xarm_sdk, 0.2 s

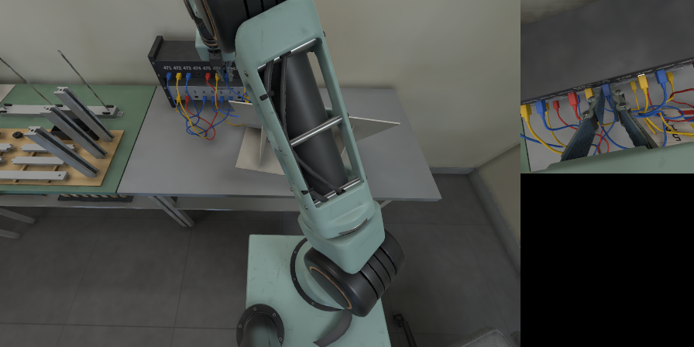R 628 270 937, 41 0 -91, 1 -100 1, 13. Base. Camera -14 137 1406, 49 1 -87, 3 -100 0
arm.set_servo_cartesian([628.1, 270.3, 937.4, 179.5, -24.0, 0.7])
arm.set_gripper_position(80)
base.move(0.0, 0.0, 0.0)

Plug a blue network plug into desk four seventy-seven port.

arm.set_servo_cartesian([628.1, 270.4, 937.4, 179.5, -24.0, 0.7])
arm.set_gripper_position(172)
base.move(0.2, 0.0, 0.0)
